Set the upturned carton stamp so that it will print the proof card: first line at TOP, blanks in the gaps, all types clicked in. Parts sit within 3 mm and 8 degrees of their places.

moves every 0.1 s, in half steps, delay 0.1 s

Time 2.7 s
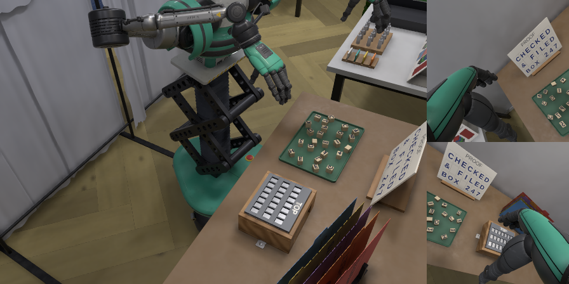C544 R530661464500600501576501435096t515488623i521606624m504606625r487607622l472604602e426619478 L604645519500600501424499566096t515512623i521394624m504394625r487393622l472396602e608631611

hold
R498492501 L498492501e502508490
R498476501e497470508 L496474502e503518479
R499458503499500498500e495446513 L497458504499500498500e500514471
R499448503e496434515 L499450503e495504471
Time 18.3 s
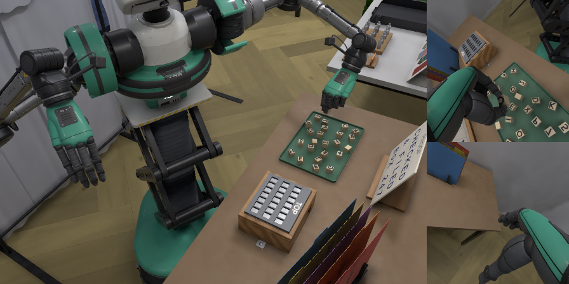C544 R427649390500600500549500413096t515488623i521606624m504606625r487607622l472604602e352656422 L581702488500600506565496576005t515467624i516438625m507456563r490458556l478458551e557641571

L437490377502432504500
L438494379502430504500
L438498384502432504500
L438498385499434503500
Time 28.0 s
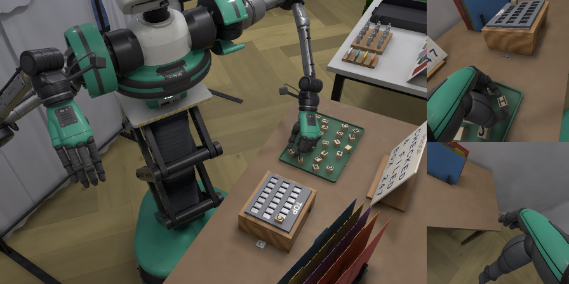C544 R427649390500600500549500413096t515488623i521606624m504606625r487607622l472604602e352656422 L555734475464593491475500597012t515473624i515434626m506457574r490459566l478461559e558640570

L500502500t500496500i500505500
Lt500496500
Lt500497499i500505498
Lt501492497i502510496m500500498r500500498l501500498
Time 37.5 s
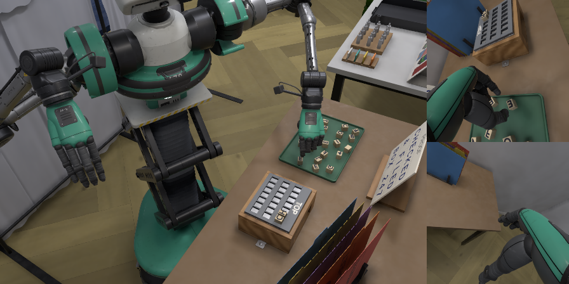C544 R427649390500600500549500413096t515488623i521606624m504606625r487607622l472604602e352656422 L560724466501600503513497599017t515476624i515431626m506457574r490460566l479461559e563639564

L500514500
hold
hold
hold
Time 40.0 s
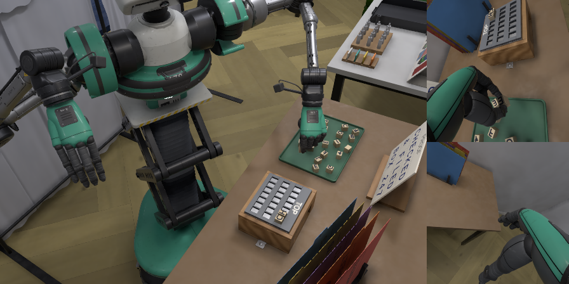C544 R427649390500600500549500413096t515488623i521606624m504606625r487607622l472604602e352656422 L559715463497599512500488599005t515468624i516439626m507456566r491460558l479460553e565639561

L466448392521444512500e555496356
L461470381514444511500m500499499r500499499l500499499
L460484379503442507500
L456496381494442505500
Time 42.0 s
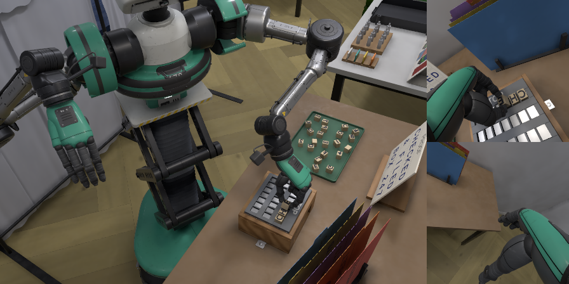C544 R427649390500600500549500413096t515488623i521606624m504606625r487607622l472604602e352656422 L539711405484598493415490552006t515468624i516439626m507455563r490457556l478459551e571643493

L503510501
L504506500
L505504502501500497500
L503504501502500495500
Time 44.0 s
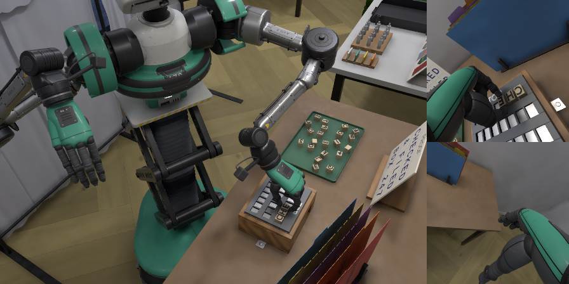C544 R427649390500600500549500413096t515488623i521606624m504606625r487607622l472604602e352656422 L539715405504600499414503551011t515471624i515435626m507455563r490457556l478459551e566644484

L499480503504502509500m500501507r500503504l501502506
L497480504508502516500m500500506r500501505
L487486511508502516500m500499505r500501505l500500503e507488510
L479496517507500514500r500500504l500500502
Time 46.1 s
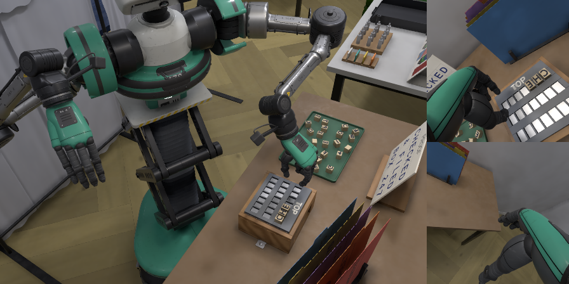C544 R427649390500600500549500413096t515488623i521606624m504606625r487607622l472604602e352656422 L547703422493600506423491563018t515476624i515429626m506456574r490460566l479460559e574638503

L592504604498534496500
L591502603496534497500
L592500604497534499500
L595500605498536496500
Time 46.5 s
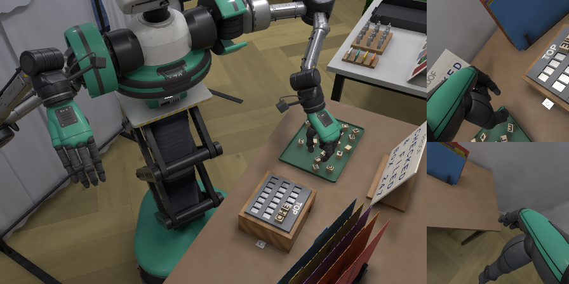C544 R427649390500600500549500413096t515488623i521606624m504606625r487607622l472604602e352656422 L567703444496600505440494580017t515475624i515431625m506456574r490460566l479460559e574639540

L595502605498536496500
L594506604496536497500e437506599
L594510604496536497500e443508572
L593518602496536497500e455508550
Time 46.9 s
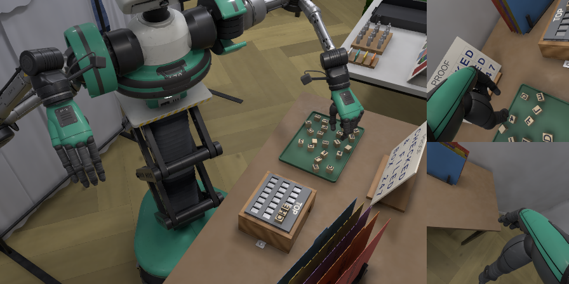C544 R427649390500600500549500413096t515488623i521606624m504606625r487607622l472604602e352656422 L587704466499600503463497593017t515475624i515431625m506456574r490460566l479460559e561640566

L591534598497534499500e471510532
L583552591497532499500e488516512
L561572566497528499500
L537586540499524498500
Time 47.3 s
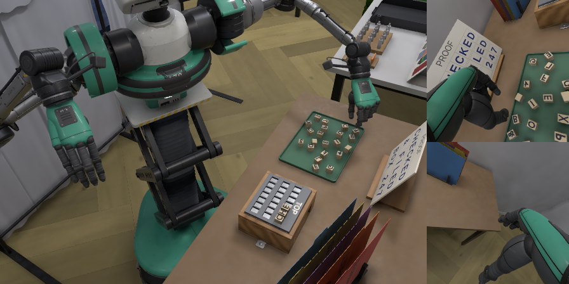C544 R427649390500600500549500413096t515488623i521606624m504606625r487607622l472604602e352656422 L605713486500600500486500599017t515475624i515431625m506456574r490460566l479460559e554642574

L517576516499518498500
L504554505499510498500
L500530500
L498514501500502500500
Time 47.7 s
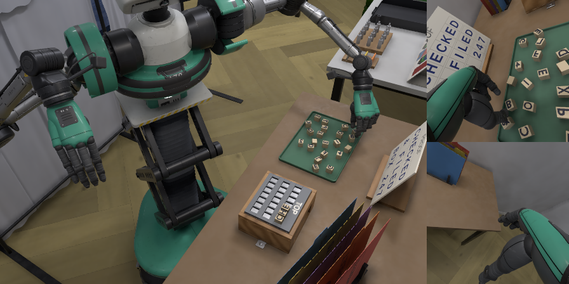C544 R427649390500600500549500413096t515488623i521606624m504606625r487607622l472604602e352656422 L608727490500600500496500600017t515475624i515431625m506456574r490460566l479460559e558644570

L498506501
hold
hold
hold
L500508500
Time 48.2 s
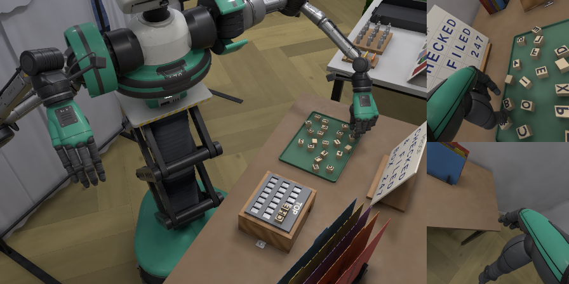C544 R427649390500600500549500413096t515488623i521606624m504606625r487607622l472604602e352656422 L608728490500600500497500600017t515475624i515431625m506456574r490460566l479460559e559644569

L500516500502500499500
L500520500
L500520500t500498500i500502500
L500518500t500493500i500508500
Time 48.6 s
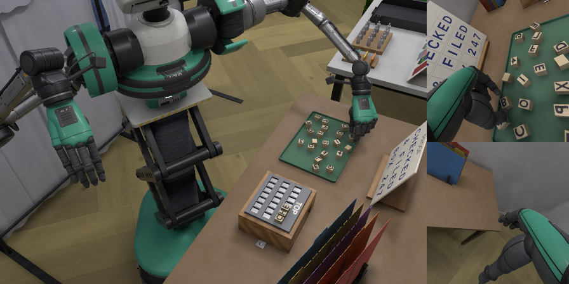C544 R427649390500600500549500413096t515488623i521606624m504606625r487607622l472604602e352656422 L608732490500600501497500600017t515475624i515431625m506456574r490460566l479460559e560644568

L498514501t500499500i500501500
Lt501494499i501506499m500500499r500500499l500500499
L500502500t500497500i500504500m501500500r499500500l500501501
Li500503500
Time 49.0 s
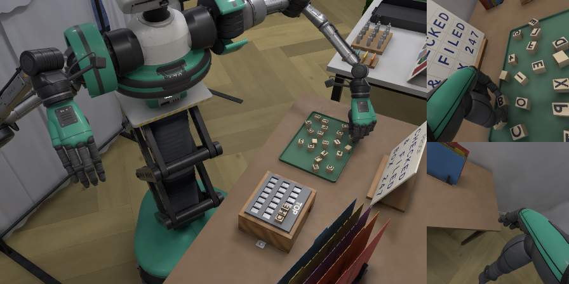C544 R427649390500600500549500413096t515488623i521606624m504606625r487607622l472604602e352656422 L608734490500600500497500600009t515470624i516436625m506456574r490460566l478460559e561644567

Lt500501500i500499500m500500501r500500501
Lt501495498i501504498m499500499r500500499l501500499
Lt501490497i502510497m500500497r500500497l501500497
Lt501488496i502512496r500500497
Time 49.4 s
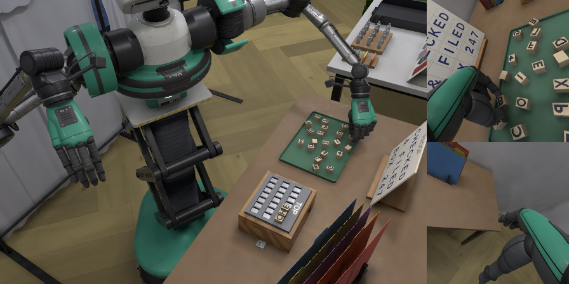C544 R427649390500600500549500413096t515488623i521606624m504606625r487607622l472604602e352656422 L608734490500600500497500600007t515469624i516437625m506456574r490460566l479461559e561644566

L500494500i501511497m500500497r500500497l501500497
L500484500500502500500t501489497m500500497r500500497l501499497
L498460501500506500500i501511497m500500497
L496434497500514500500m500500497r500500497l500500498
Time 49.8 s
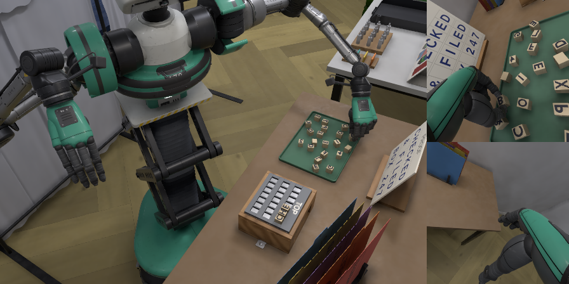C544 R427649390500600500549500413096t515488623i521606624m504606625r487607622l472604602e352656422 L608732490500600501498499600006t516468623i516438625m507456570r490460561l479461555e560644567

L485406487501528502500t501488497i502512496m500500497r500499497l500500498
L469392473504540503500
L445402451506548504500m500500497r500499498l500499498
L427424431506554504500
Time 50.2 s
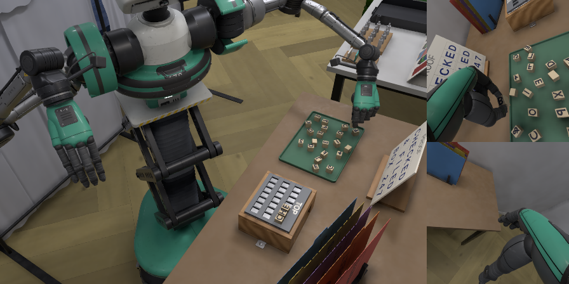C544 R427649390500600500549500413096t515488623i521606624m504606625r487607622l472604602e352656422 L604712486500600502520499598006t516468624i516439625m507456566r490459558l479460553e559643569

L414448417506558504500
L407466412506560504500m500499498r500499499l500499499
L404480411506562504500
L402486412506562504500
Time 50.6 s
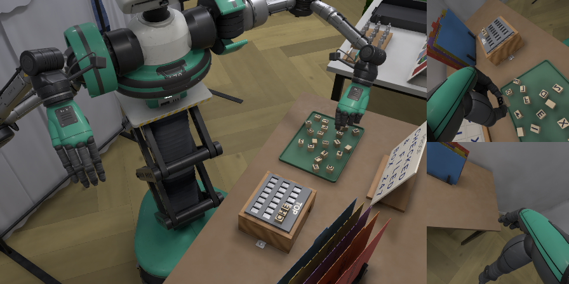C544 R427649390500600500549500413096t515488623i521606624m504606625r487607622l472604602e352656422 L585702468500600506559495581006t516468624i516439625m507456563r490459557l478459551e566640559

L401492410505562502500r500499499
L401494410505564502500
L403496409506564499500e525482362
L401498410506562499500e510480355
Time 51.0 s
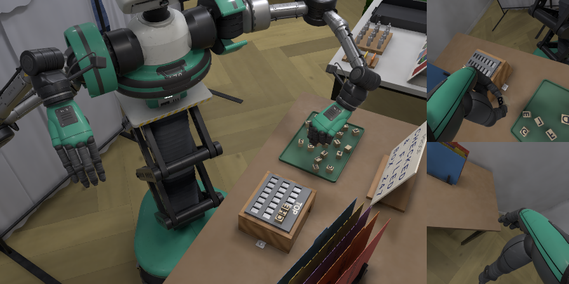C544 R427649390500600500549500413096t515488623i521606624m504606625r487607622l472604602e352656422 L565701449502599511589493545006t516468624i516439625m507455563r490458556l478459551e575638536

L402498412505562497500
L400498412505562497500
L402500412504560498500e462496352
L401498410503558496500e444496356
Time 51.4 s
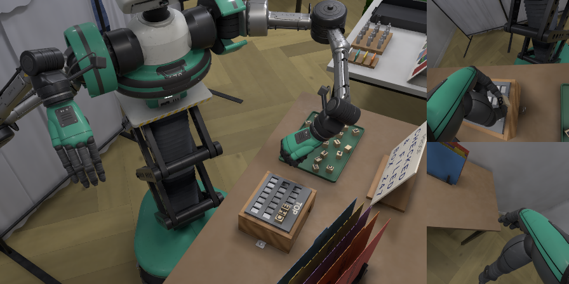C544 R427649390500600500549500413096t515488623i521606624m504606625r488607622l472604602e352656422 L544700430509599513600491500006t516468624i516439625m507455563r490458556l478459551e575635505

L402498412503554496500e428498364
L401498414503550496500
L414512428502542495500
L433524443500534496500
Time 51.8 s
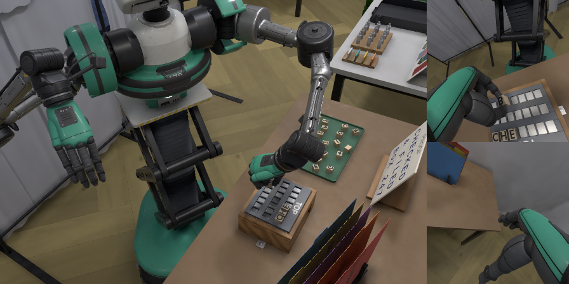C544 R427649390500600500549500413096t515488623i521606624m504606625r487607622l472604602e352656422 L524701411516598511592489462006t516468624i516439625m507455563r490458556l478459551e560635475

L461532465499524498500
L483532484499514498500
L496524495499508498500
L500514500
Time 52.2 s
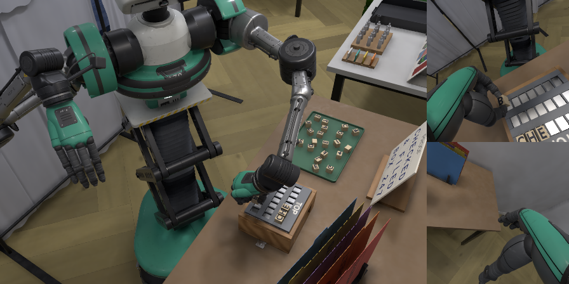C544 R427649390500600500549500413096t515488623i521606624m504606625r487607622l472604602e352656422 L517707405519598509585488448006t516468624i516439625m507455563r490458556l478459551e547640463

hold
L500500500498500501500
hold
hold
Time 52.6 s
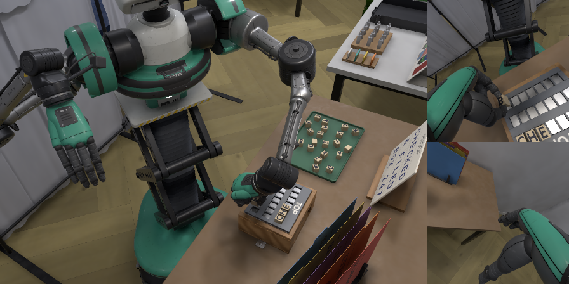C544 R427649390500600500549500413096t515488623i521606624m504606625r487607622l472604602e352656422 L517708405519598507584488447006t516468624i516439625m507455563r490458556l478459551e547641462

L500506500498498501500e503496501
L501512497495496503500
L500516496
L499516498498498501500
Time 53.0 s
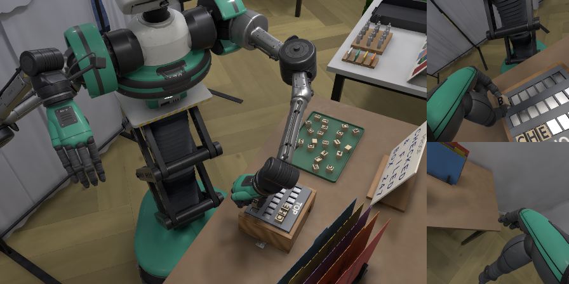C544 R427649390500600500549500413096t515488623i521606624m504606625r487607622l472604602e352656422 L517710404518598506585487449006t516468624i516439625m507455563r490458556l478459551e548640463

L500516500
L501514502
L498512501
L497508499
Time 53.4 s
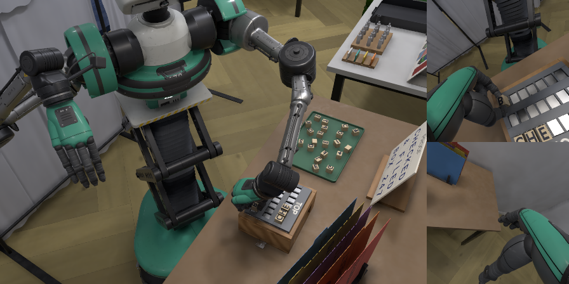C544 R427649390500600500549500413096t515488623i521606624m504606625r487607622l472604602e352656422 L517713404518598505585487449006t515468624i516439625m507455563r490458556l478459551e547642463

L496504500499500503500
L496502500498500505500
L501502502495500513500
L508504503492500521500
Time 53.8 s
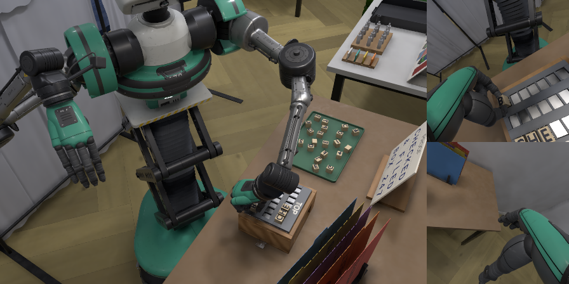C544 R427649390500600500549500413096t515488623i521606624m504606625r488607622l472604602e352656422 L516714404515599504586489449007t516469624i516439625m507455563r490458556l478459551e547643463

L509504505491500522500
L508504503492500520500t500488496r499499500l500499500
L505500502495500513500
hold
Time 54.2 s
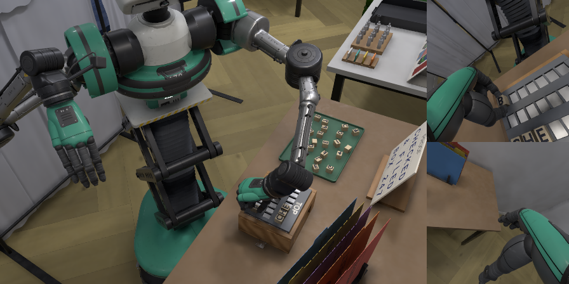C544 R427649390500600500549500413096t515488623i521606624m504606625r487607622l472604602e352656422 L517715404500600498587499450006t515469624i516439625m507455563r490457556l478458551e552646467

hold
hold
L500500500t500494498i501506498
L500502500t500499500i500501500
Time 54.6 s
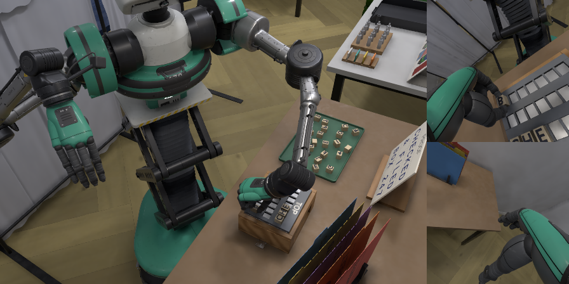C544 R427649390500600500549500413096t515488623i521606624m504606625r487607622l472604602e352656422 L517715404499600498587500450007t515469624i516439625m507455563r490457556l478458551e553647468

Lt500501500i500499500
Lt500502500i500499500
L500498500t500502500i500498500
L500496500
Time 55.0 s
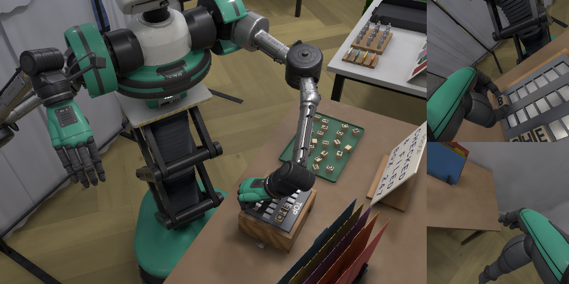C544 R427649390500600500549500413096t515488623i521606624m504606625r487607622l472604602e352656422 L517716404499600498587500450010t515471624i516437625m507455563r490457556l478458551e553647468

L500488500e502488499
L500482500499500498500t500502500i500498500m500501505r500500503l500500502e502482499
L500478500498502492500i500498500m500501506r500502506l501502505
L504476498496502487500i499498500m500501504r500501504l501504505
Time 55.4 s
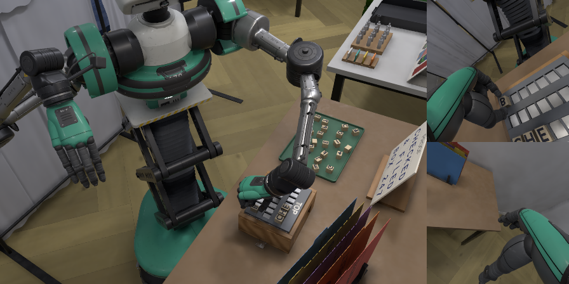C544 R427649390500600500549500413096t515488623i521606624m504606625r487607622l472604602e352656422 L517713404500600498586499450012t515472624i516435625m507456566r490457558l478458552e553645468

L515484489494502487500i499498500m500502504r501503504l501502504
L522494481495502489500m500502504r500502504
L516506483l500500502
L505514493r500500502
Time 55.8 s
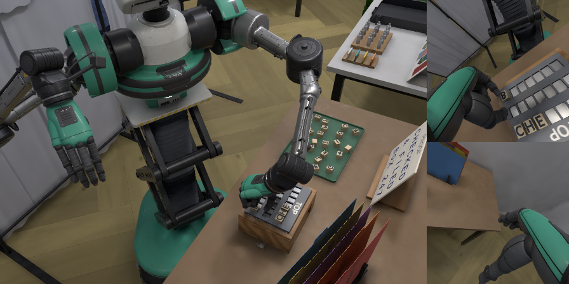C544 R427649390500600500549500413096t515488623i521606624m504606625r487607622l472604602e352656422 L521710401509599495585489449013t515473624i515432625m507458571r490461564l479461557e552642467

L500518500t500501500m499499501r500499501l500500502
L501518502t500501501r500499501
L501518502i500499501m500499501l501500501
L503518501m500499502
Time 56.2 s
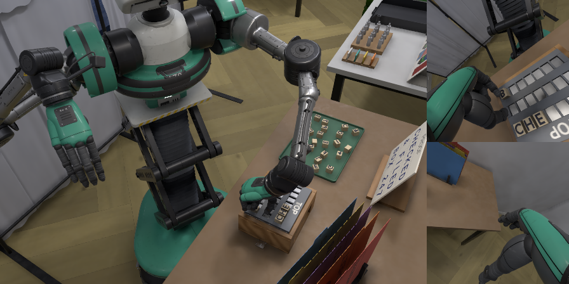C544 R427649390500600500549500413096t515488623i521606624m504606625r487607622l472604602e352656422 L520712401509599494585490448013t515474624i515434624m506458572r490460566l478461559e551643466

L504516500i500497502
Li500495502
Lt501501500i500493502m500499501
L506510499t500501500i499492502
L505500502i499492502
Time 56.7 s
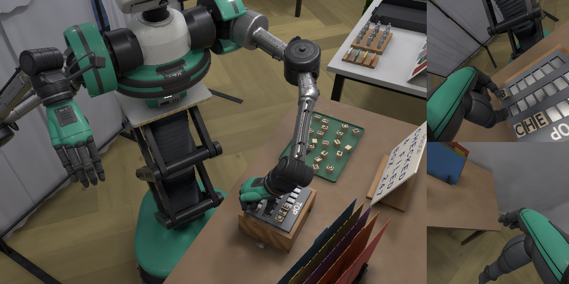C544 R427649390500600500549500413096t515488623i521606624m504606625r487607622l472604602e352656422 L520712401508600495585490448013t515474625i516435625m506457574r490460566l479461560e551643466

L510472511i499492502
L517448527500498500500i499493501e534466528
L541450562500494500500i500500499e562462564
L563472599503490501500i500503499e580476597
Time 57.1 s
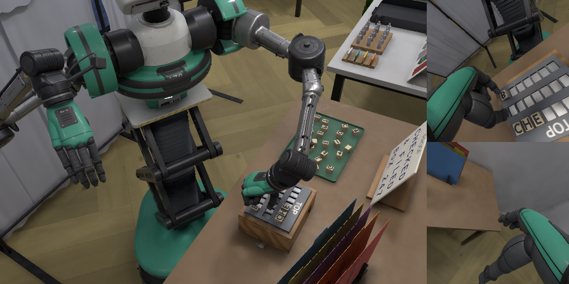C544 R427649389500600500549500413096t515488623i521606624m504606625r487607622l472604602e352656422 L523706403509599495585490449018t515475625i515427627m506456574r490460566l479461560e555640469

L575488615502486504500i500504499e580490617
L577500618503484505500e569498625
L577502618504484505500e553498630
L577502618504484505500e539500632
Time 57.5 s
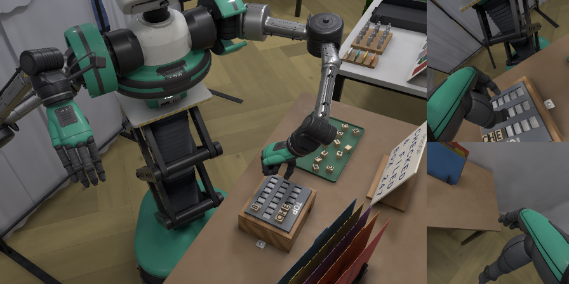C544 R427649390500600500549500413096t515488623i521606624m504606625r487607622l472604602e352656422 L537703426508600496590491457017t515475625i515430626m506456574r490460566l479461560e571636493

L576502617503484505500e526502632
L577506618503484505500e513508629
L577510618504482505500e501510626
L578518616504482505500
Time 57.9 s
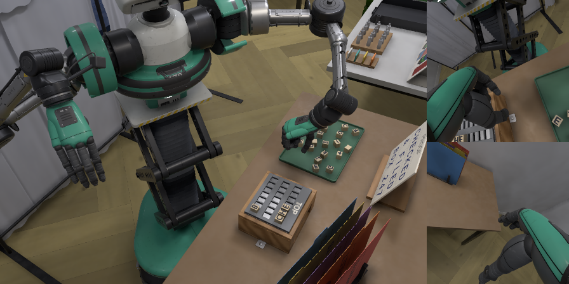C544 R427649390500600500549500413096t515488623i521606624m504606625r487607622l472604602e352656422 L552703451505600497595495468017t515475625i515430626m506456574r490460566l479461560e577637521

L573536611504484503500
L566556601502486504500
L548576572502488504500
L529590542504490503500
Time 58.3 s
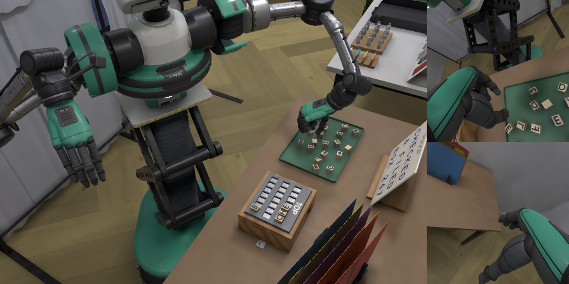C544 R427649390500600500549500413096t515488623i521606624m504606625r487607622l472604602e352656422 L567711474502600499598498479017t515475625i515431626m506456574r490460566l479461560e573640543

L513578518503494501500
L505556506500496500500
L501530502
L500516500
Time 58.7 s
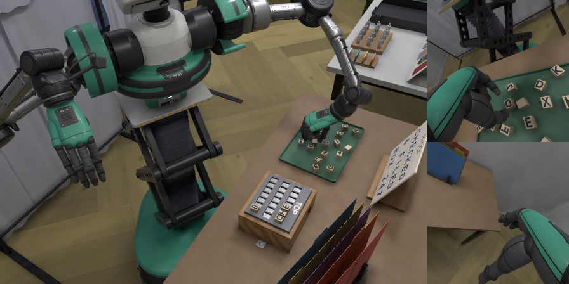C544 R427649390500600500549500413096t515488623i521606624m504606625r487607622l472604602e352656422 L571727480500600500599500485017t515475625i515431626m506456574r490460566l479461560e573642543

L500506500
hold
hold
L497506499
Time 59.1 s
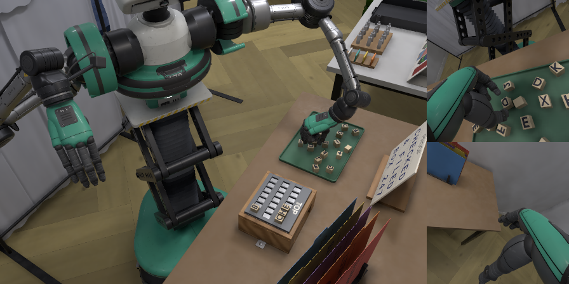C544 R427649390500600500549500413096t515488623i521606624m504606625r487607622l472604602e352656422 L571729480500600500599500485017t515475625i515431626m506456574r490460566l479461560e573642542

L495512498501502502500
L496518497
L499520498t500496500i500504500
L500518500t500494500i500506500
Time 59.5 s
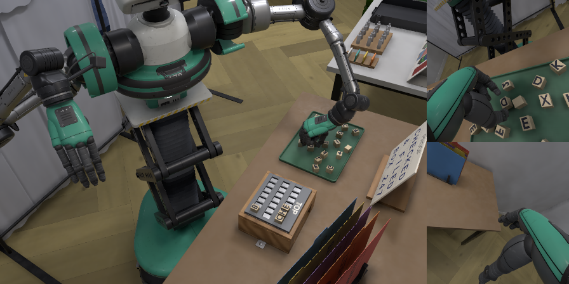C544 R427649390500600500549500413096t515488623i521606624m504606625r487607622l472604602e352656422 L571732479500600500599500484017t515475625i515431626m506456574r490460566l479461560e574643541

L500512500t500494500i500506500
L500506500t500495500i500506500
Lt500497499i500504499
Lt501492498i501508498m500500498r500500499l500500499
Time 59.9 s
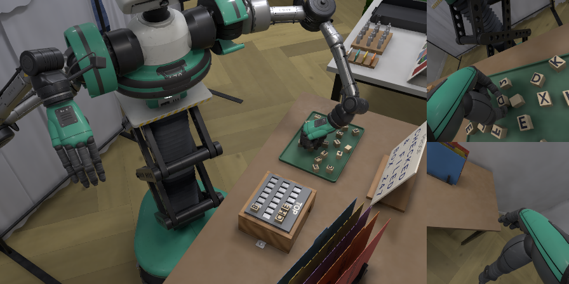C544 R427649390500600500549500413096t515488623i521606624m504606625r487607622l472604602e352656422 L571734479500600500599500484007t515469625i515437626m506456574r490460566l479461560e574644539

Lt501487496i502513496m500500497r500500497l500500497
Lt501486495i502514495m500500497l501500497
Lt501485495i502514495m500500497r500500497
Lm500500497r500500497l501499498
L500494500m500500497l500500498
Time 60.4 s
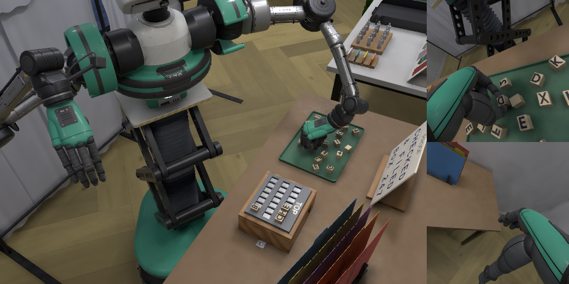C544 R427649390500600500549500413096t515488623i521606624m504606625r487607622l472604602e352656422 L571734479500600500599500484005t515468624i515439625m506456571r490460562l479461556e574644539

L500484500502498499500m500500497r500500497l500500498
L500462500501488497500m500500497l500500498
L497440499501474497500m500500497r500499497l500499498
L496422495502452499500
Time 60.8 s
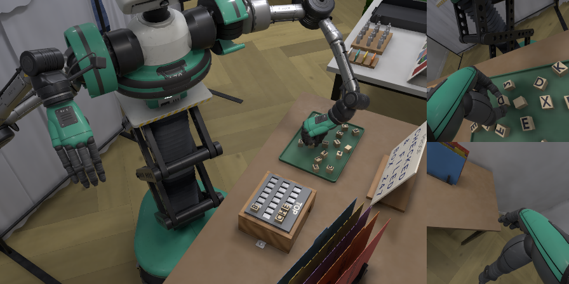C544 R427649390500600500549500413096t515488623i521606624m504606625r487607622l472604602e352656422 L571729479501600500600499490006t515468624i515439625m507456567r490460559l479460554e574643542

L495412489504434498500m500500497r500499498l500499498
L491416477504424498500
L488428466504422500500e474496548
L482446453504424500500t502485496m500499499r499499499l500499499e482502531
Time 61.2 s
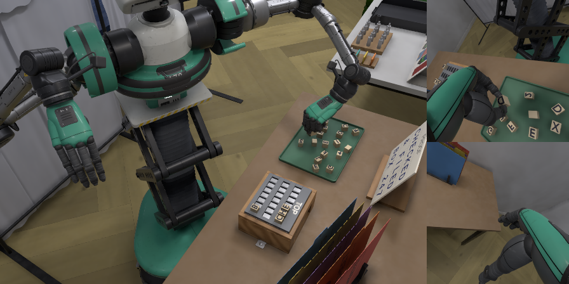C544 R427649390500600500549500413096t515488623i521606624m504606625r487607622l472604602e352656422 L569711476502600504593497538006t515468624i515439625m507456564r490459557l478459552e569640554

L479460443504424500500e488502517
L477472438505422502500e495500507
L476480436504422503500r500499499
L475488434504424503500
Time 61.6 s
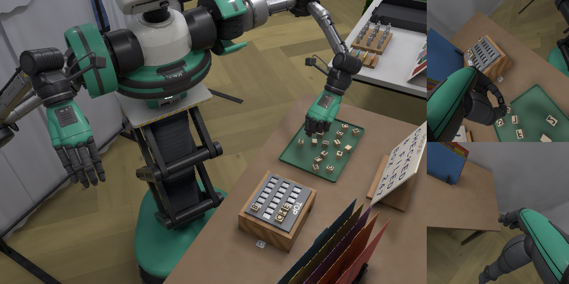C544 R427649390500600500549500413096t515488623i521606624m504606625r487607622l472604602e352656422 L565703464498600508558494581006t515468624i515439625m507455563r490458556l478458551e566640559

L474494432504424503500
L476498432504424503500
L476498432502424504500
L474500432502422504500
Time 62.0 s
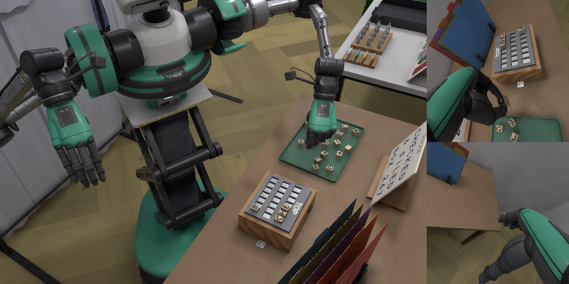C544 R427649390500600500549500413096t515488623i521606624m504606625r487607622l472604602e352656422 L560702450491599509506492599006t515468624i515438625m507455563r490457556l478458551e569639554

L473500431502422504500e529494426
L473498426500422504500
L473498424500424504500
L473512426500426504500
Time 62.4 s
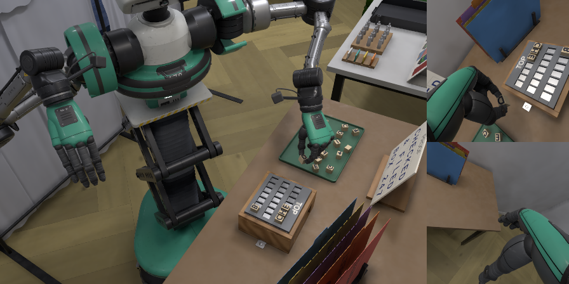C544 R427649390500600500549500413096t515488623i521606624m504606625r487607622l472604602e352656422 L554701434484599503452490587006t515468624i515438625m507455563r490457556l478458551e574639539

L476522432499430503500
L483532455501444502500e501504409
L491536482501462502500
L498528496500480500500
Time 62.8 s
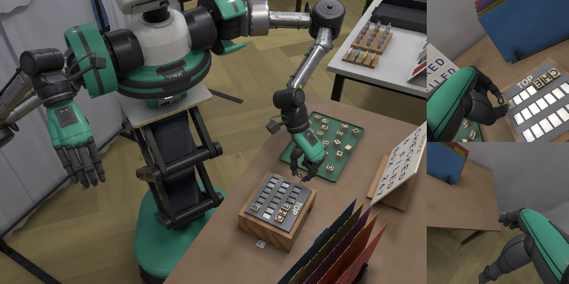C544 R427649390500600500549500413096t515488623i521606624m504606625r487607622l472604602e352656422 L550706422482598495419488557006t515468624i515438625m507455563r490457556l478458551e576639516

L500516500500492500500
hold
hold
hold
L501512502498504501500
